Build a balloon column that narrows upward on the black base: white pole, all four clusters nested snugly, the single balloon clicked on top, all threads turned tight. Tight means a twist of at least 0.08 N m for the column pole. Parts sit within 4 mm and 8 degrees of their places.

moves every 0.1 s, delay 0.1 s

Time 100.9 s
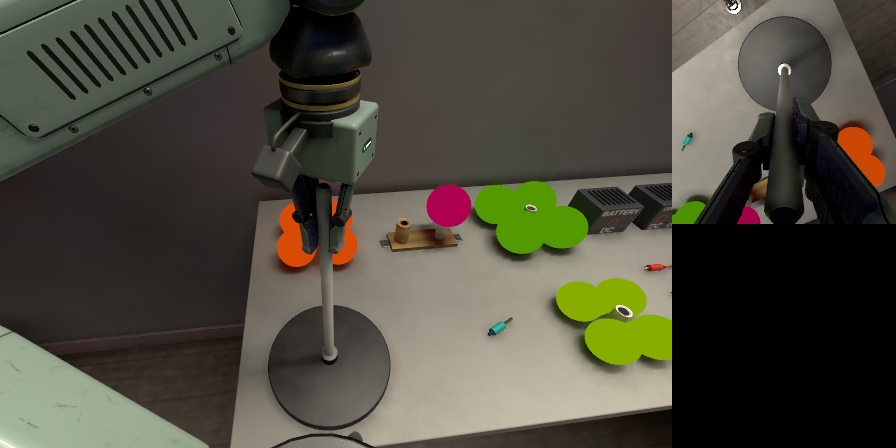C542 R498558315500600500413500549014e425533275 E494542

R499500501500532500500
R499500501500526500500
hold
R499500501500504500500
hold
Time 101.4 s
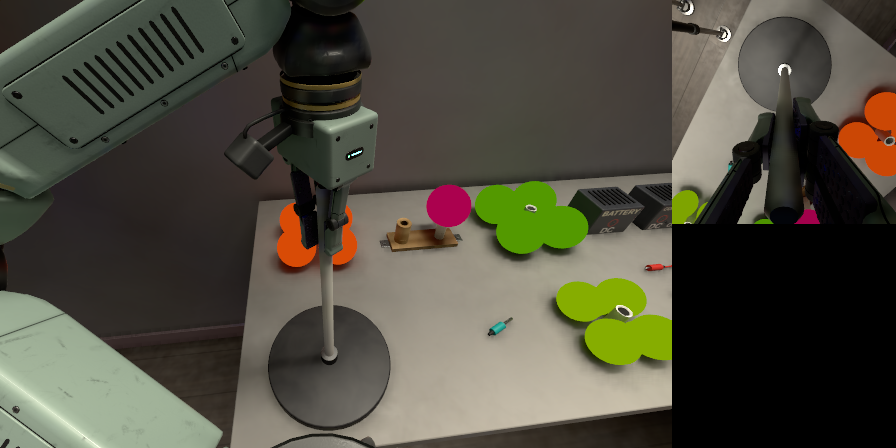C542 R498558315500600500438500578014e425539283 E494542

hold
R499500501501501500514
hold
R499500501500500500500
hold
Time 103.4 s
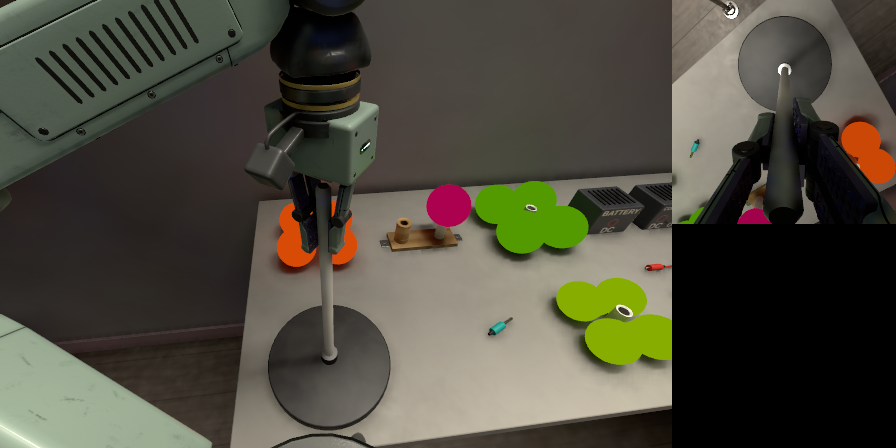C542 R498558315500600500419501558014e425534276 E494542

R499499500500531500500
R499499500500525500500
R498499500500513500500
hold
hold
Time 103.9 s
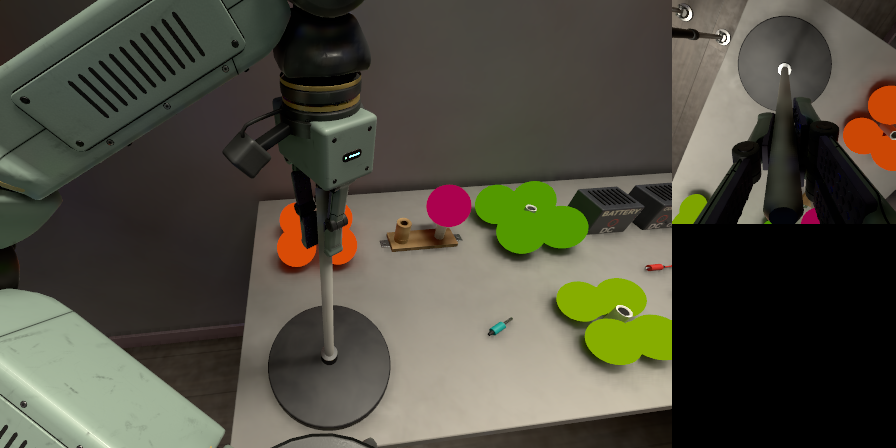C542 R498559315500600500442500582014e425541284 E494542

hold
R499499501500500500514
Re500497497
hold
hold
hold
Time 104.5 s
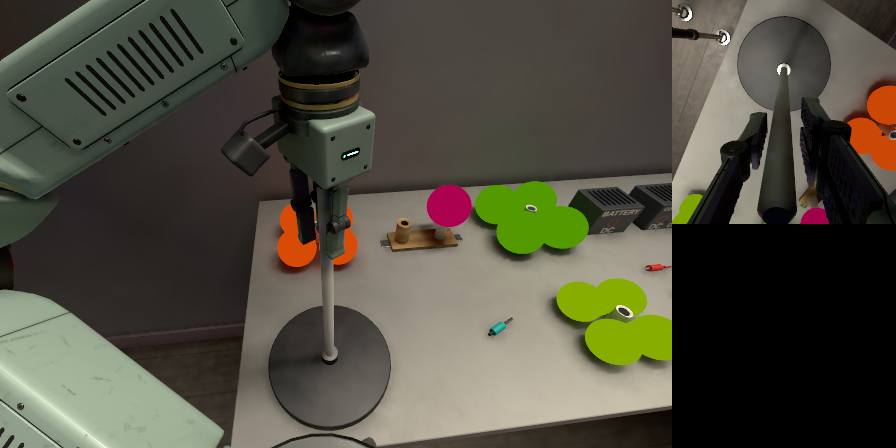C542 R498558315500600500442500582028e425540284 E494542

hold
R500500499500488500500
R500500499500467501500e500479475
R500500500500463501482
R500500500500479500500
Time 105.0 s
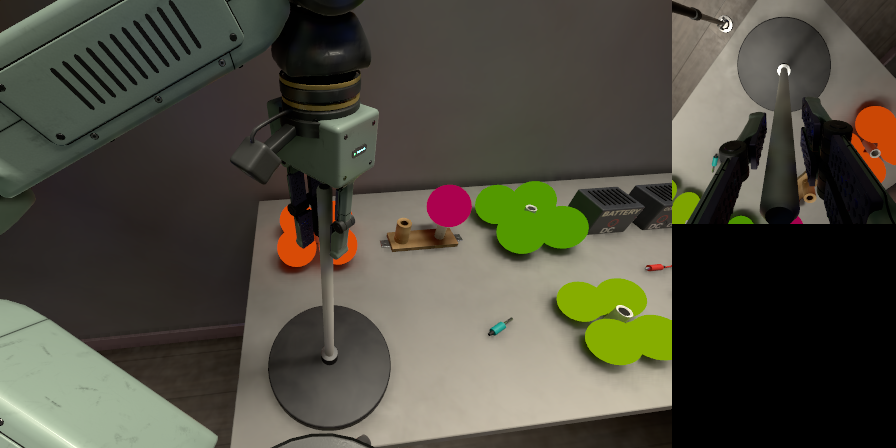C542 R498558315499600500418500557028e425534276 E494542

hold
hold
hold
hold
hold
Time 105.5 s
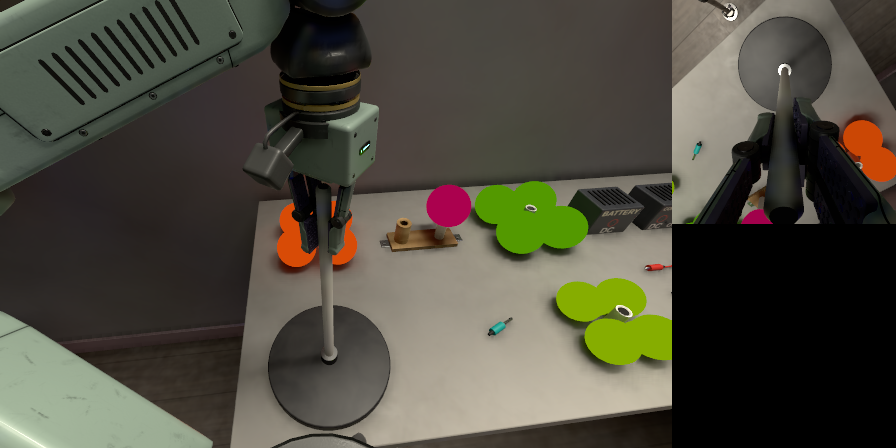C542 R498559315500600500415500553014e425533275 E494542

R499500500501500500495
R499500500501506500500
R499500501500519500500e499510512
R499500501500528501500
R499500500500532501500
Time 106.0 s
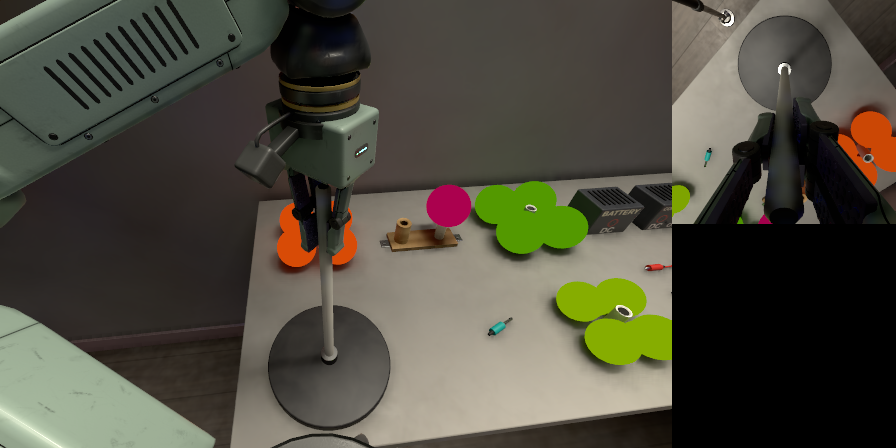C542 R498559315500600500429500570014e425537280 E494542

R499500501500526500500
R499500501500513500500
hold
hold
R498499501500501500514
hold
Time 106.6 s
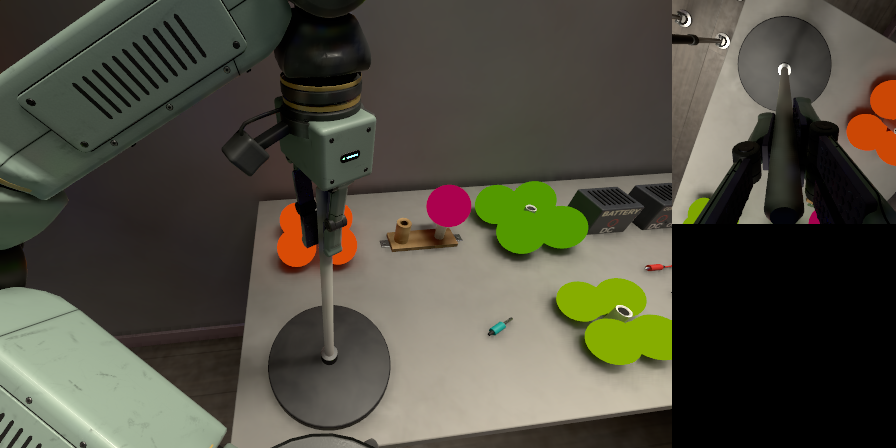C542 R499559315500600500447500584014e425541285 E494542

hold
R500500500
hold
hold
R500500500500488500500e499490488
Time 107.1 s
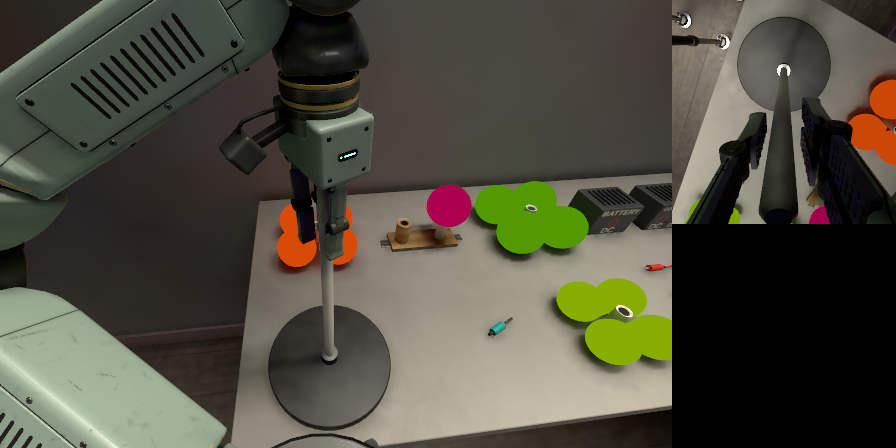C542 R498558315500600500447500585028e425542285 E494542

R500500500500466500500
R500500500500462500482e501474469
R500500500500478500500
hold
hold
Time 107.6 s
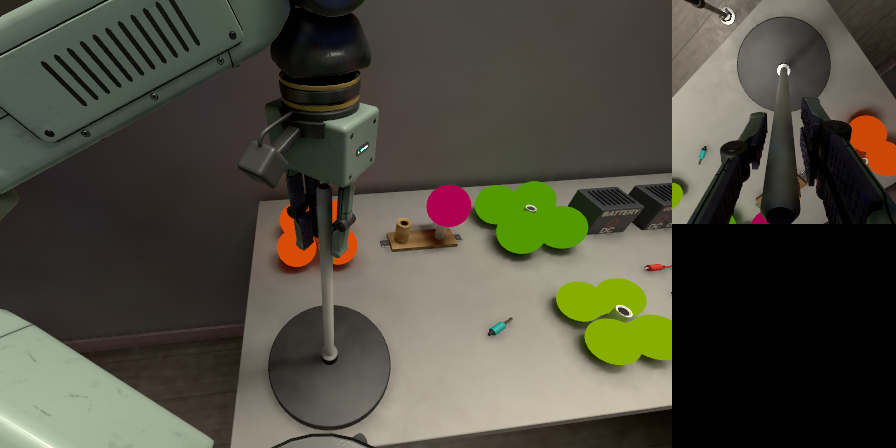C542 R498558315500600500418500557022e425533276 E494542

hold
hold
hold
R499500500500500500495
R499500500500503500500
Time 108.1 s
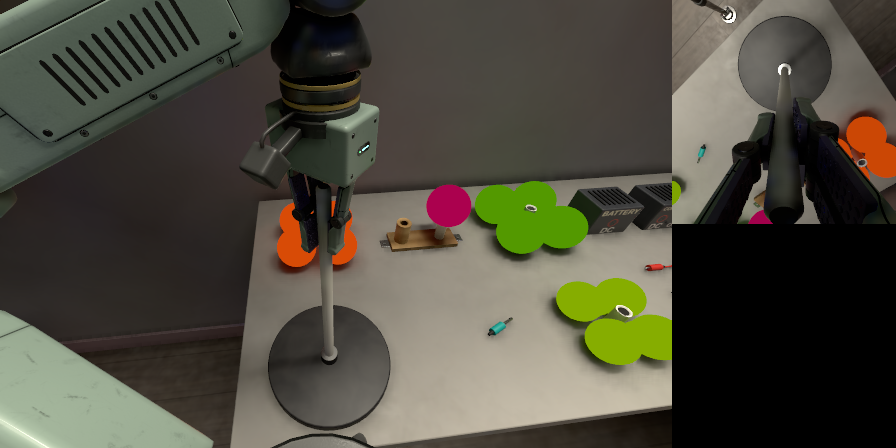C542 R498559315500600500418500557014e425533276 E494542

R499500500500508500500
R499500500500509500500
hold
hold
R499500501500500500514
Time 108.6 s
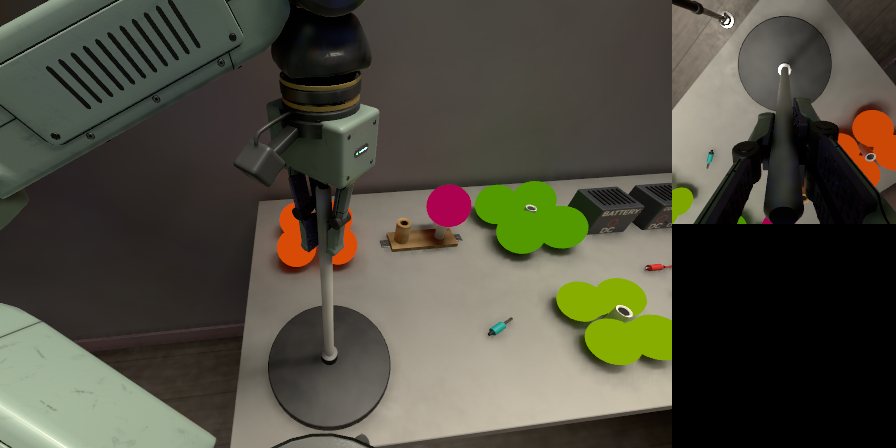C542 R498559315500600500423500564014e425535278 E494542

hold
R499500500
hold
R500499500500497500500
R500500500500481500500
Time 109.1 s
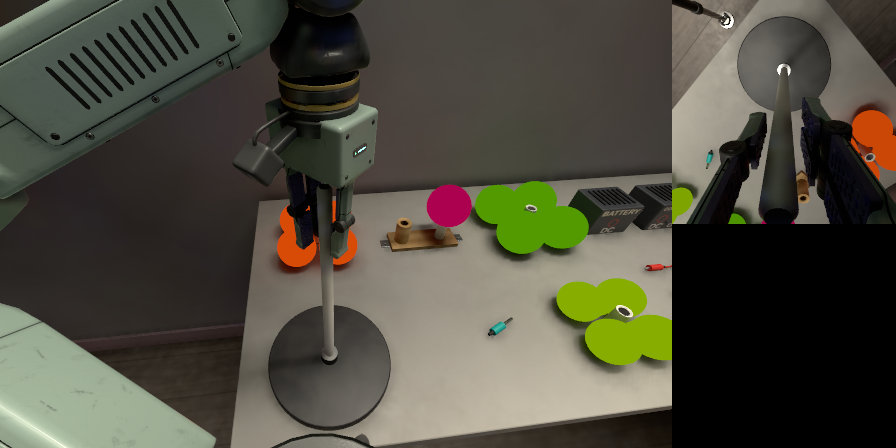C542 R498558315500600500423500564028e425535278 E494542

R500500500500462501500
R500500499500452501500e504483480
R500500500500450500500e501495493
R500500501500450500500e499502502
R500500501500450500500e500500500
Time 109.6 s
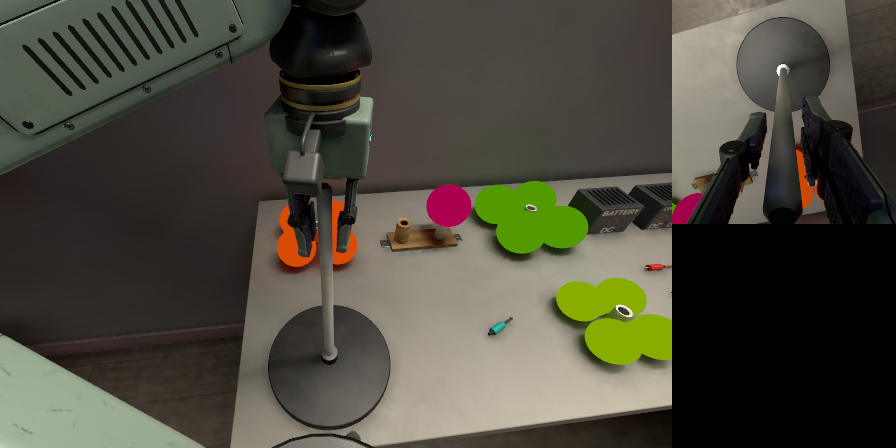C542 R498558315500600500400500497028e426529271 E494542

R500500500500450500500e500499498
R500500500500453500500e499502501
R500500500500470500500e499503504
R500500500500488500500
hold
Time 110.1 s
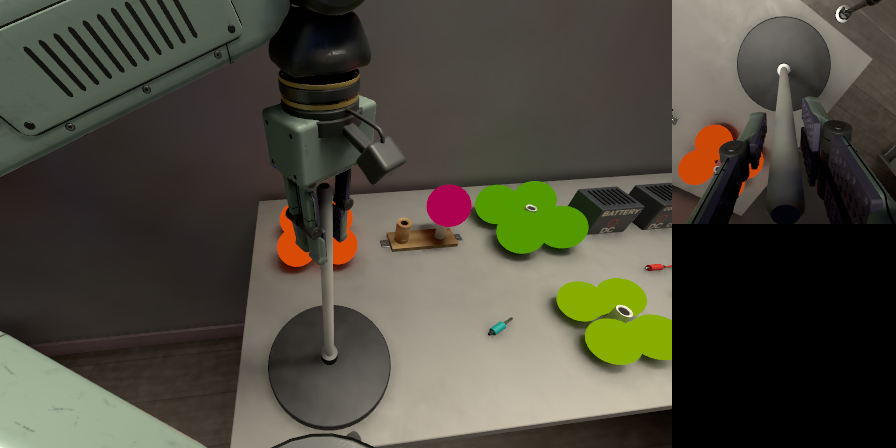C542 R498558315500600500426500433028e426530272 E494542

R500500500500500500482
hold
hold
hold
hold
